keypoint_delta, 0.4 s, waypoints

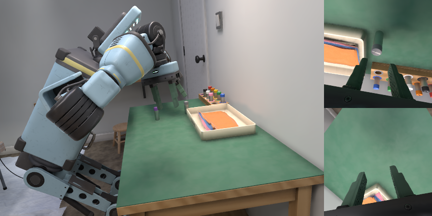R -4 192 704, 15 99 -6, -91 16 38, 45. L 82 270 1169, 48 88 0, 1 0 100, 40. Base. Camera 1178, -3 27 96, 99 11 0

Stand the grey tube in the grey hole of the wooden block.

R500500500 L490503494499501500499501500 B500500500
